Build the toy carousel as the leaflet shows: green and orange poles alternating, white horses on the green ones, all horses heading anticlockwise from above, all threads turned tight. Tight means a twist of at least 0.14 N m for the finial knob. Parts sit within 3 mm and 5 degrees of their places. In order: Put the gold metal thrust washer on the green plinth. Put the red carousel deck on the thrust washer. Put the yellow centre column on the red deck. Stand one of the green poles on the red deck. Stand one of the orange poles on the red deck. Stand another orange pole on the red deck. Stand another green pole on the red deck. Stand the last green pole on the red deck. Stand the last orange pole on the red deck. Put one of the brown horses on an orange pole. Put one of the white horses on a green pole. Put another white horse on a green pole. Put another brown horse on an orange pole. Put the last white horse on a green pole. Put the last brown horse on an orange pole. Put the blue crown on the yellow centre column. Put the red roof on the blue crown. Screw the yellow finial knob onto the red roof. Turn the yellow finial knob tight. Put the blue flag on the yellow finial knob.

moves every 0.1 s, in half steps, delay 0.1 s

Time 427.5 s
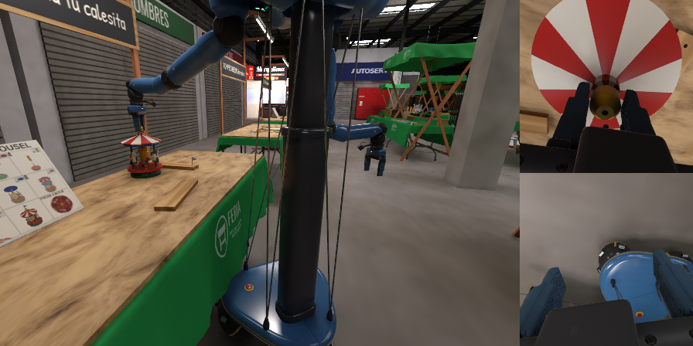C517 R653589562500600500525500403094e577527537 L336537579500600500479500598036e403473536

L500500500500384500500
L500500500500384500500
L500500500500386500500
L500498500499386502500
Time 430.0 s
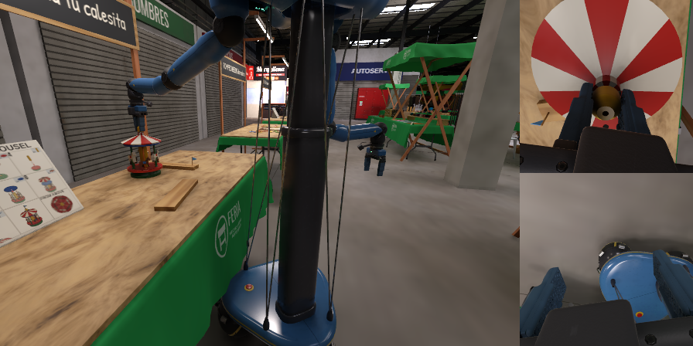C517 R653589562500600500525500403094e577527537 L336537579500600499427500569029e403473536

L502500501501614498500
L503500499499614497500
L501500498498614499500
L501500498500614500500
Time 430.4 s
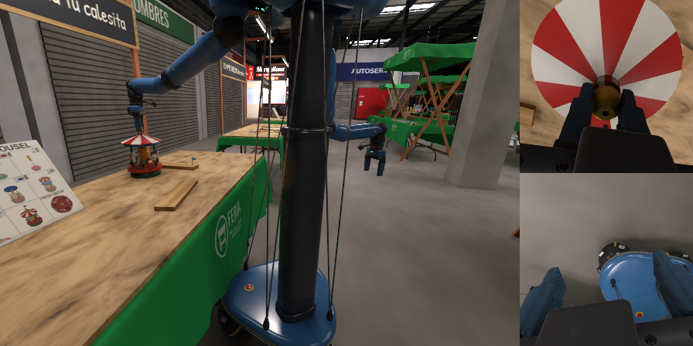C517 R653589562500600500525500403094e577527537 L336537579500600500506500600029e403473536

L501500498500616500500
L501500498498616499500
L501500498498614499500
L501500498500614500500
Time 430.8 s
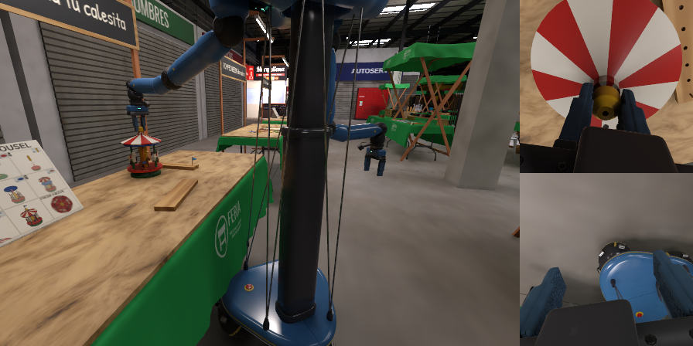C517 R653589562500600500525500403094e577527537 L336537579500600500581500559029e403473536

L501500498500614500500
L501500498498614499500
L501500498498614499500
L501500498500616500500
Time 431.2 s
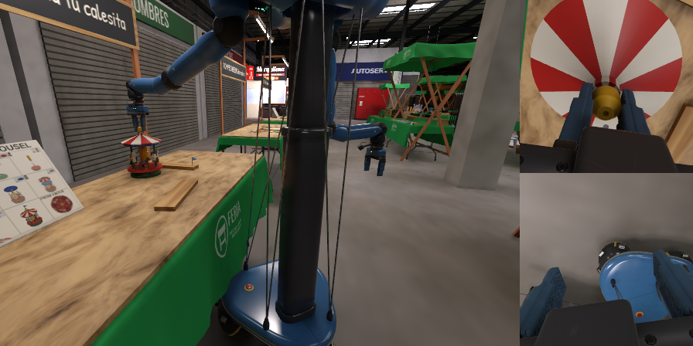C517 R653589562500600500525500403094e577527537 L336537579500600499597500475029e403473536

L501500498500614500500
L501500498498614499500
L501500498498614499500
L500500500499616497500
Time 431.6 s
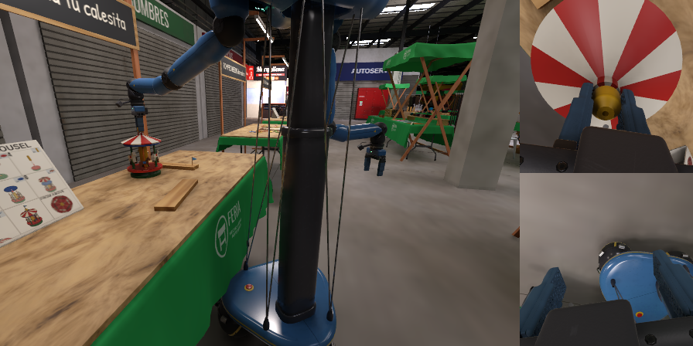C517 R653589562500600500525500403094e577527537 L336537579499600500543500410029e403473536

L500500500499616497500
L500500500500606500510
L500500500500566500507
hold
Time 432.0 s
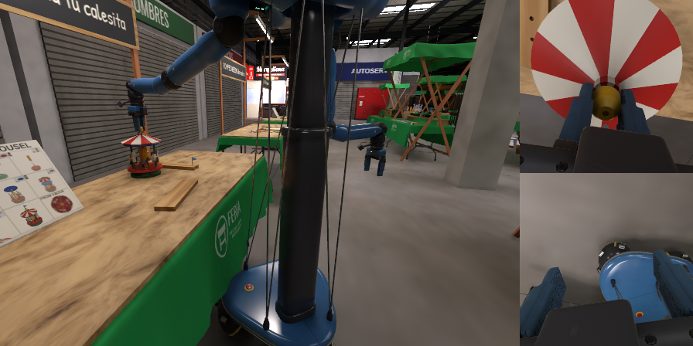C517 R653589562500600500525500403094e577527537 L336537579500600500473500404036e403473536

hold
L500498500500492500500
L500498500499452502500
L500498500499408502500
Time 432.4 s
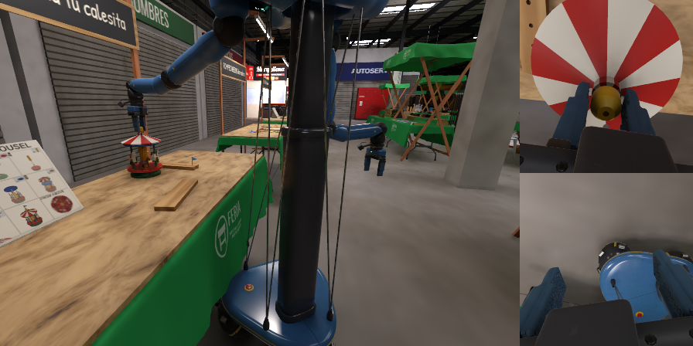C517 R653589562500600500525500403094e577527537 L336537579500600499478500402036e403472536

L501500498500390500500
L498500499500386500500
L498500499500386500500
L500498500501386503500
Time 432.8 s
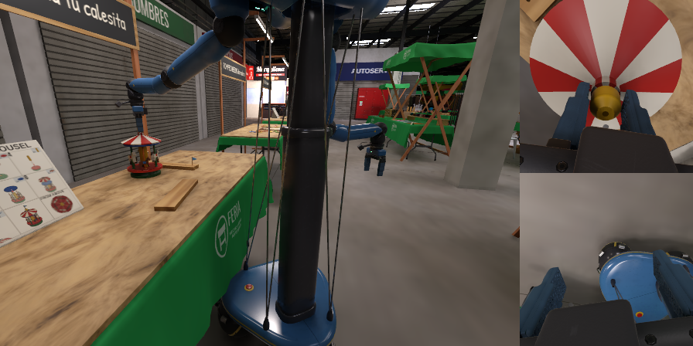C517 R653589562500600500525500403094e577527537 L336537579500600499566499425036e402472536

L503500499499386502500
L502500501500386500500
L500498500500386500500
L501498498500386500500
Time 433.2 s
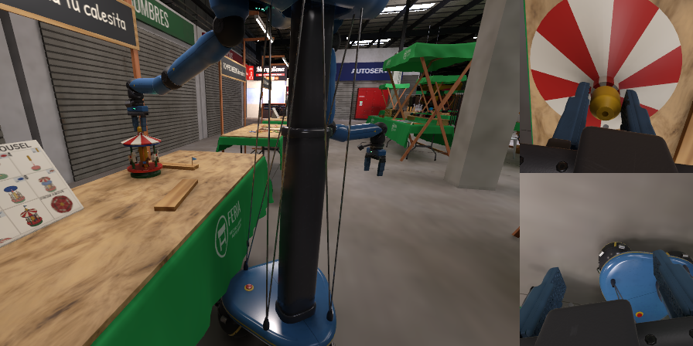C517 R653589562500600500525500403094e577527537 L336537579500600499600500503036e403472536

L498498499500386500500
L500500500500386500500
L500500500499386502500
L501500498499394502482
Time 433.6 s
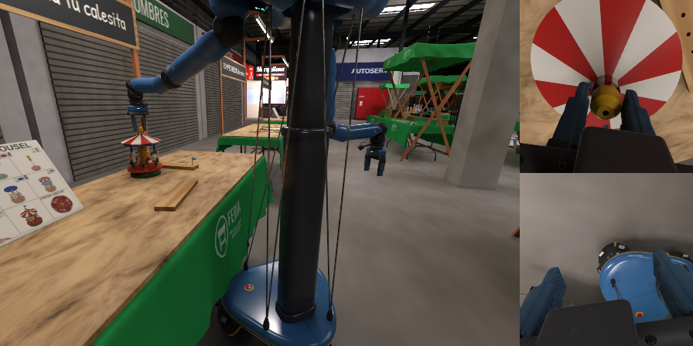C517 R653589562500600500525500403094e577527537 L336537579500600499570500571036e402472536

L500498500502434501500
hold
hold
L500500500500500500500
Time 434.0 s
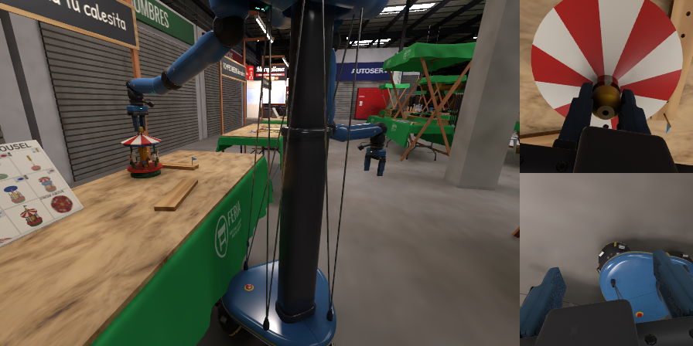C517 R653589562500600500525500403094e577527537 L336537579500600500537500593029e403473536

hold
L500500500500508500500
L500500500500548500500
L500500500498592499500
L500502500498610499500
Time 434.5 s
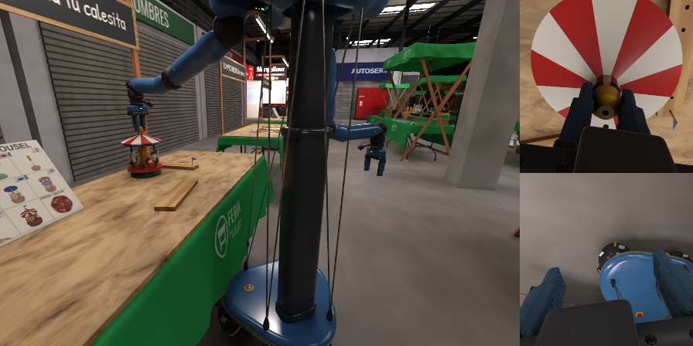C517 R653589562500600500525500403094e577527537 L336537579500600500559500581028e403472536

L500502500500614500500
L500502500500614500500
L500502500500614500500
L500502500500614500500
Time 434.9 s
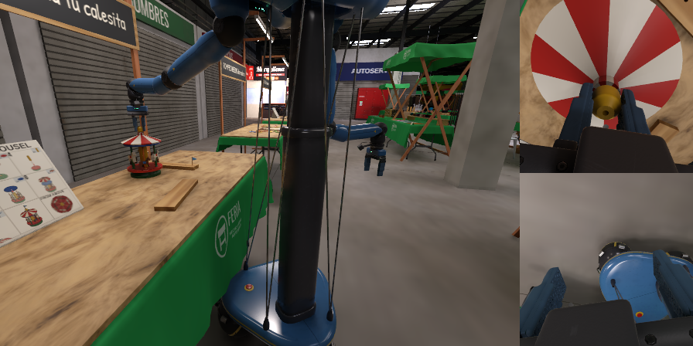C517 R653589562500600500525500403094e577527537 L336537579500600500600500507028e403473536

L500502500498614499500
L500504500498614499500
L500504500501614498500
L501504498499614497500
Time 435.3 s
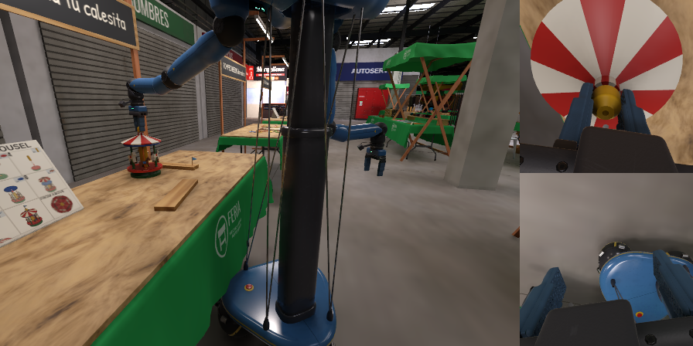C517 R653589562500600500525500403094e577527537 L336537579499600499577500436028e403472536

L501504498498614499500
L500504500498614499500
L500504500498608499500
L500504500500566500500
